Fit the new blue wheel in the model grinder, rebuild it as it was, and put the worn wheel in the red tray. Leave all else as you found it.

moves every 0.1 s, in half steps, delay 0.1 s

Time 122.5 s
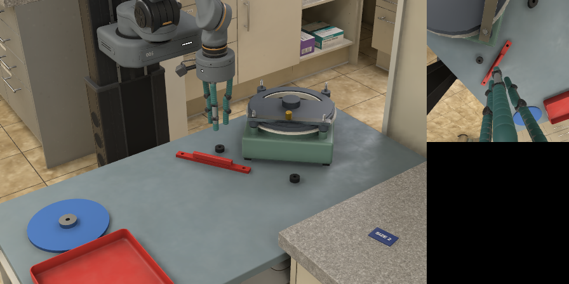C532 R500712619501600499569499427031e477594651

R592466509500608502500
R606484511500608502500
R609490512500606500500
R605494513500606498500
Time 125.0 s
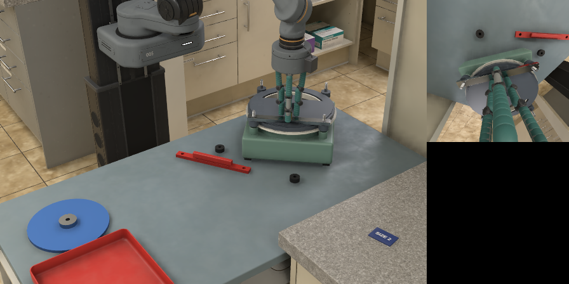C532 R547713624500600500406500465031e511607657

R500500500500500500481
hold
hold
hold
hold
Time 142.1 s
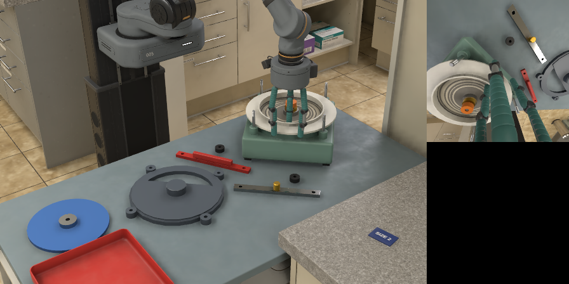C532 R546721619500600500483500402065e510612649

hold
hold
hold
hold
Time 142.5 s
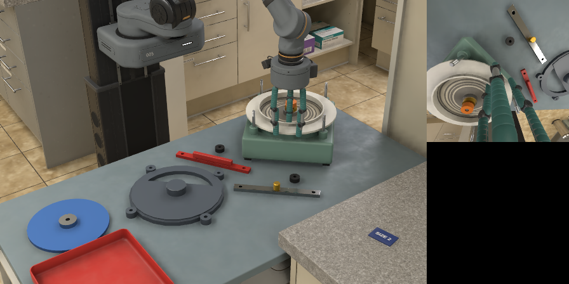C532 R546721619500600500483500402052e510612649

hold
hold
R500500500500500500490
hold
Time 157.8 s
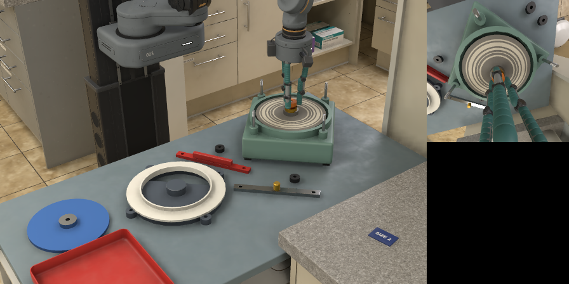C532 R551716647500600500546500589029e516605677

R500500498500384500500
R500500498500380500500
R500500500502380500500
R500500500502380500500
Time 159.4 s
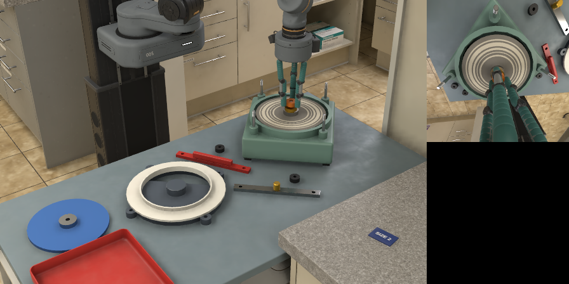C532 R551715647500600500496500400029e513602668

R498500500500378500500
R498500500500378502500
R498500500502380502500
R498500500500388500510e500500498
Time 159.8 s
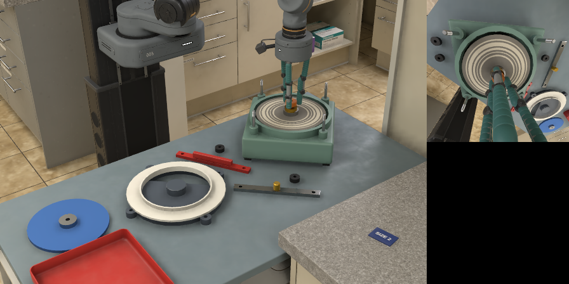C532 R552715647500600500576500435029e511603666

R498500500500428500508
hold
hold
hold
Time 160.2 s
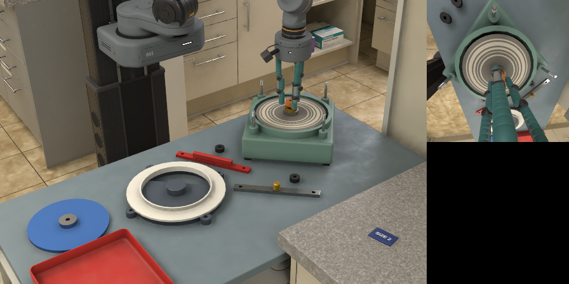C532 R551715647500600500596500472037e511603666

hold
R500500500500550500500
R500500500500600500500
R500500500500620500500
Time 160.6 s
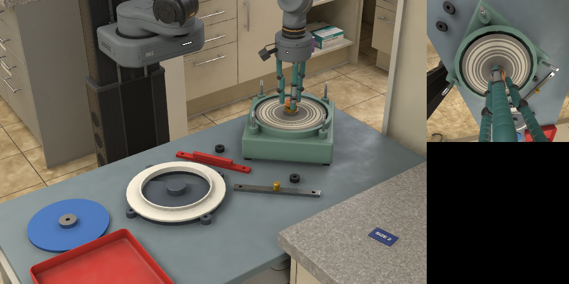C532 R551715647500600500586500449037e512603667

R500500500500620500500
R500500500498620502500
R500500500498620502500
R502500500498620500500
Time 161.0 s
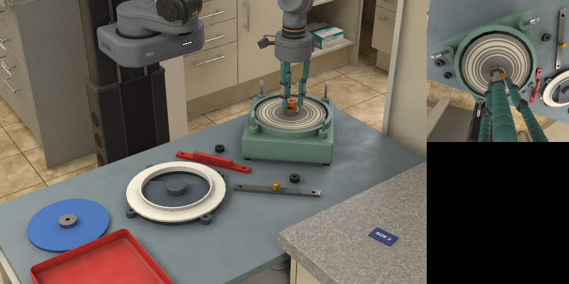C532 R551715647500600500515500401037e513602668

R500500500500620500500
R500500500500622500500
R500500500498622500500
R500500500498620500500
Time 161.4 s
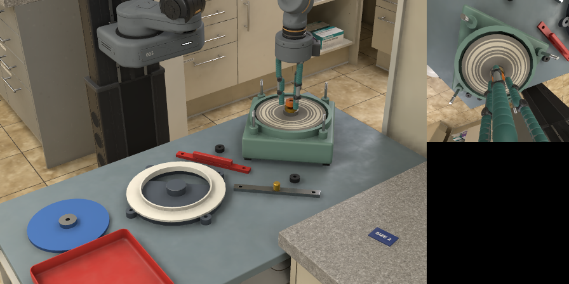C532 R551715647500600500424500435037e514603670

R500500500498620500500
R500500500498620500500
R500500500500620500500
R500500502500620500500
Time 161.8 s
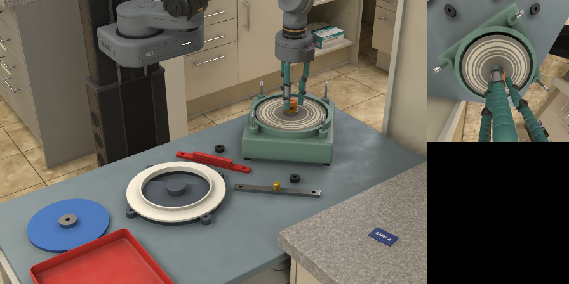C532 R551715647500600500402500519037e515603672

R500500500498620500500
R500500500498620500500e506508519
R500500500498620500500
R500500502498620502500
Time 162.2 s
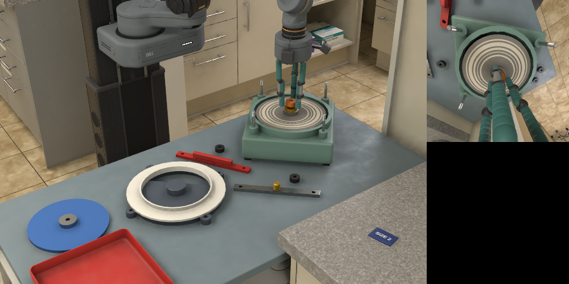C532 R551715647501600500453500588037e516604676

R500500500500620502500
R500500498500622500500
R500500500498614500488
R500500502498570500500
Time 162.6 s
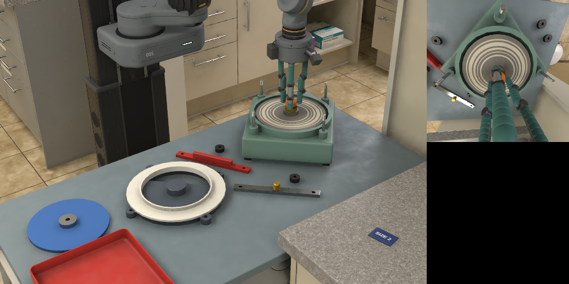C532 R551715647500600500529499596037e516605677

R500500502500524500500
R500500498500504502500
hold
hold
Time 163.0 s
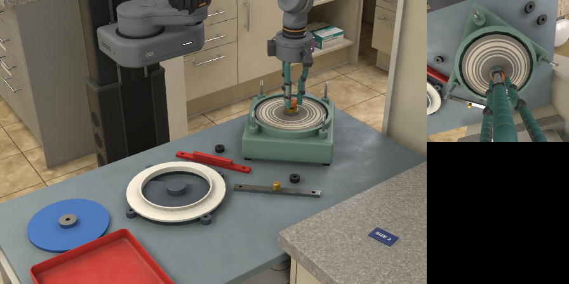C532 R551715647500600500549500587029e516606678

R498500500500492500494
R498500500500450500500
R498500500500404500500
R498500500500382500500
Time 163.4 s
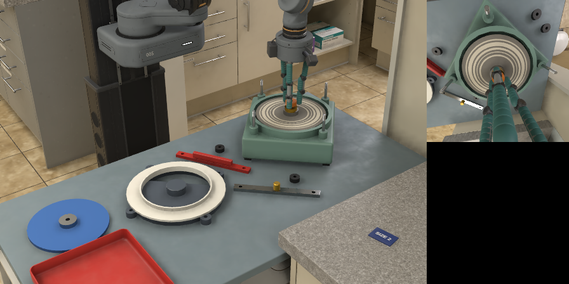C532 R551715647500600500515500599029e516605677

R498500500502378500500
R498500498502378500500
R500500498502380500500
R500500498502380500500
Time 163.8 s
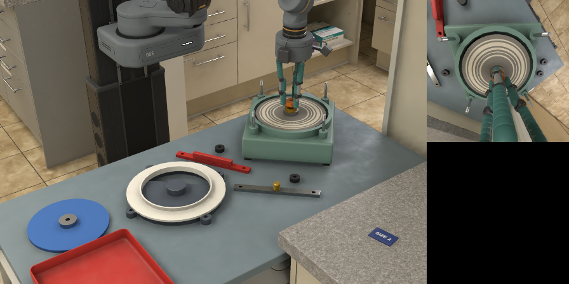C532 R551715647500600500440500580029e516604676

R500500498502380500500
R500500498502380500500
R500500498502378500500
R500500498502378500500
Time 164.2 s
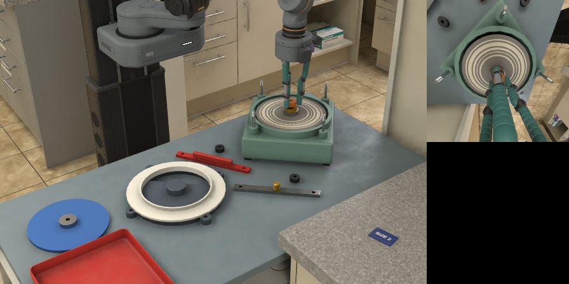C532 R551715647500600499400500492029e515603673

R500500498502380500500
R500500498502380500500
R500500500502380500500
R500500500502380500500
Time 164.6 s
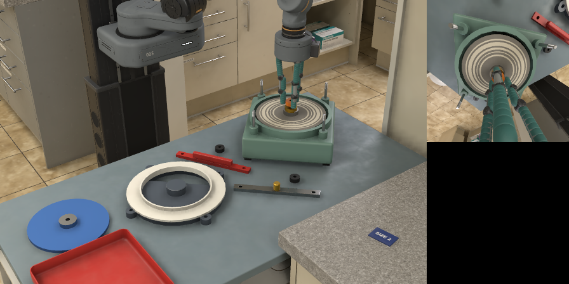C532 R551715647500600499435500424029e514602671

R500500500502378502500
R500500500502378502500
R500500500502380500500
R500500500500380500500
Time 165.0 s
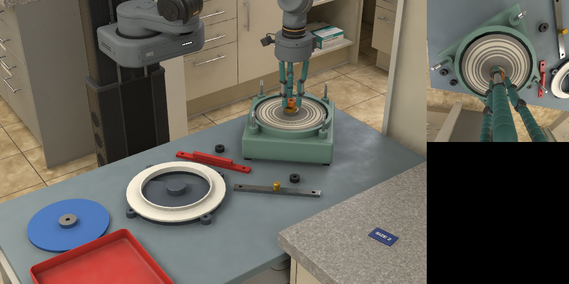C532 R551715647500600500519500402029e513602669

R500500500500380500500
R500500500502378500500
R500500500500386500510
R498500500500430500508
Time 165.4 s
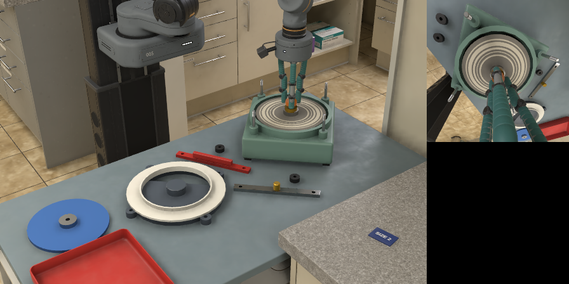C532 R551715647500600500592499462030e511603666

R498500500500474500500
hold
R502500500502510500500
R500500500500552500500
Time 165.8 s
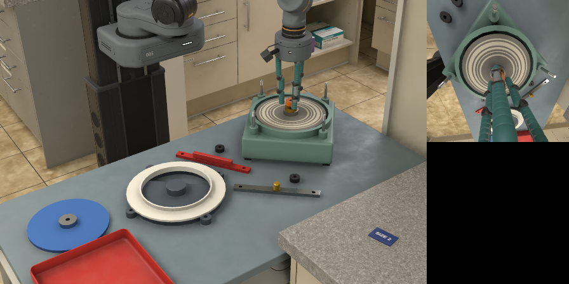C532 R551715647500600500595500470037e511603666

R500500500500596502500
R500500502500616500500
R500500500498620500500
R500500500498620500500
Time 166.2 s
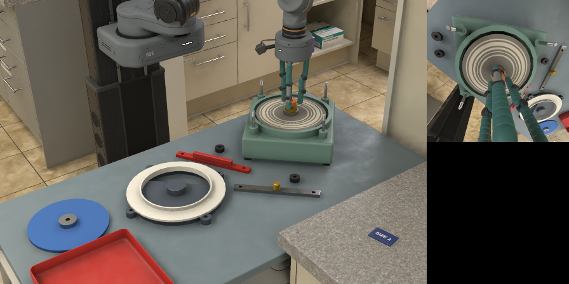C532 R551715647500600500556500417037e512603667

R500500500500620500500e509500514
R500500500500620500500
R500500502500620500500
R500500500498620500500
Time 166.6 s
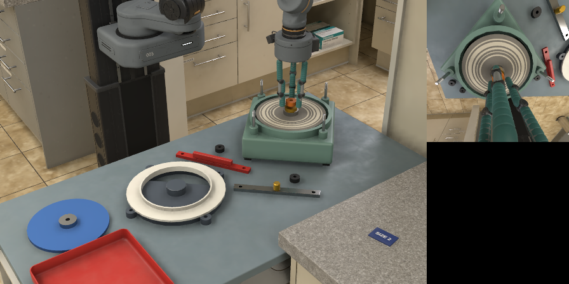C532 R551715647500600500460500408037e513602670

R500500498498622502500
R502500500500622502500
R500500502500620500500
R500500500498620500500
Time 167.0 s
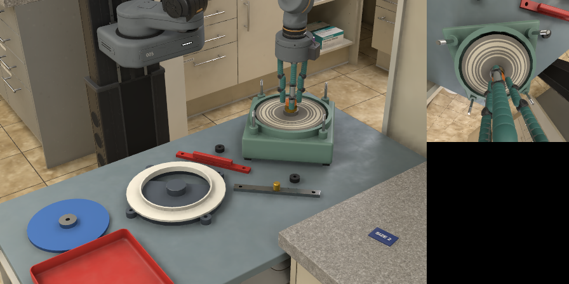C532 R551715647500600501403500474037e515603672

R500498500498620500500
R500500500498620500500
R500500500498620500500
R500500500498620502500
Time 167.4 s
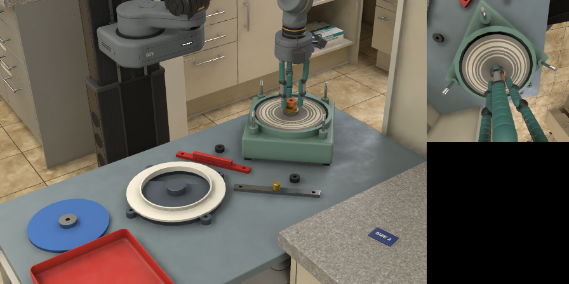C532 R551715647500600500413500550037e515603674

R500500500500620502500
R500500500498622500500
R500500500498622500500
R500500502498620500500
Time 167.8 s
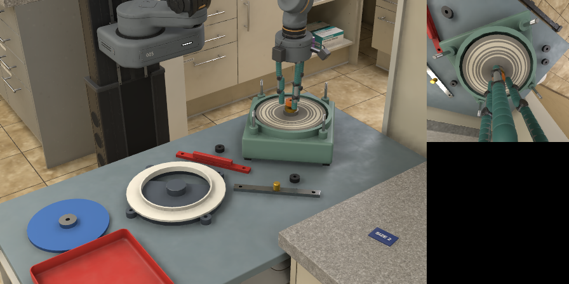C532 R551715647500600500485500599037e516604676

R500500500500612500488
R500500500500570500500
R500500500500526500500
hold
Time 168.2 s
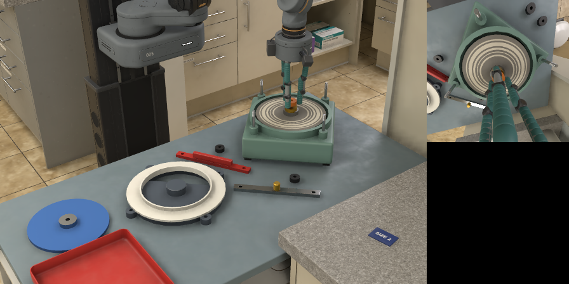C532 R551715647501600500549500587030e516605678

hold
hold
R498500500500500502494
hold
